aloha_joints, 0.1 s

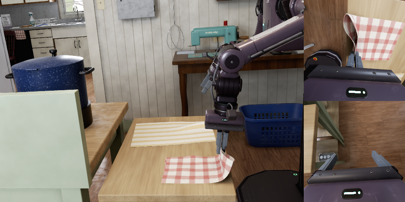R joints 0 44 -43 131 -7 -77 65, 403 -121 794, 56 0 -83, 0 -100 0, 110. L joints 69 92 -92 94 -60 -2 2, 376 534 772, 11 1 -99, 99 -1 11, 3. Torso joints 672. Camera 449 1464 1224, 13 -95 -29, -99 -11 -8
[1.203, 1.601, -1.611, 1.649, -1.048, -0.040, 0.033, 0.03, -0.004, 0.760, -0.752, 2.289, -0.131, -1.352, 1.141, 1.00, 0.672]

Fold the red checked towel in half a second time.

[1.239, 1.443, -1.568, 1.474, -1.291, -0.026, 0.022, 0.00, -0.005, 0.760, -0.751, 2.290, -0.131, -1.352, 1.141, 1.00, 0.672]
